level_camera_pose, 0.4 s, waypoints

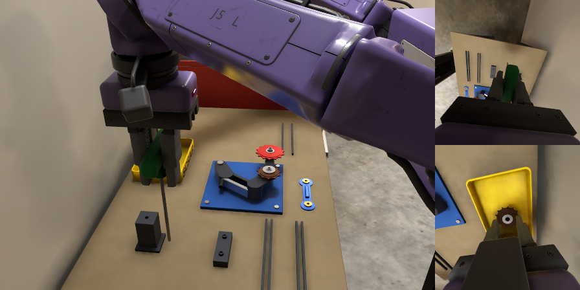R -134 464 783, 0 100 0, -99 0 14, 38. L -78 275 398, 0 100 0, -99 0 15, 21. Base. Camera 506, -2 51 86, 100 3 0
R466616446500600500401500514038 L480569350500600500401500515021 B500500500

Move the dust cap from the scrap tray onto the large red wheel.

R466621446500600500401500514038 L480569350500600500401500515000
